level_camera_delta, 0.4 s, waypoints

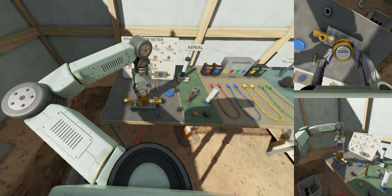R -25 405 394, 0 100 1, -93 0 -37, 57. Camera 521, 0 76 65, 100 0 0

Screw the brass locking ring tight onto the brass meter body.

R500500499499603500494
